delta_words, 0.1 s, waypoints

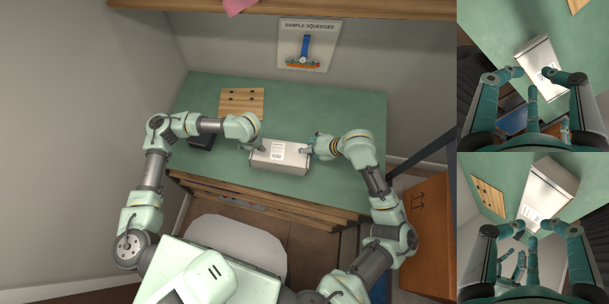R 185 820 382, -40 83 39, -34 26 -91, 30, tips 0 -23 146, 20 12 146, -20 12 146. L -21 815 417, 7 97 25, 22 -26 94, 34, tips 0 25 147, 21 -12 146, -21 -13 146. Base. Camera 1040, -14 89 43, 99 15 0

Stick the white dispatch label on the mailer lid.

done
